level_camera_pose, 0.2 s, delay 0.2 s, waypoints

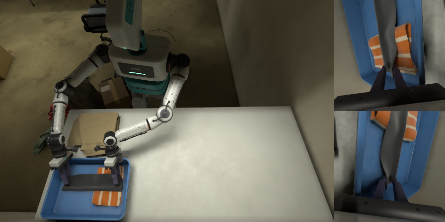R -619 1017 124, -1 75 -66, -1 -66 -75, 24. L -331 1006 122, -1 75 -66, 1 66 75, 24. Base. Camera 1869, -5 88 48, 100 5 0
R345754281499575434499434425024 L417751281499575434501566575024 B500500500

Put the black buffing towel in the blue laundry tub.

R345754280499575434499434425024 L417751280499575434501566575024 B499500500
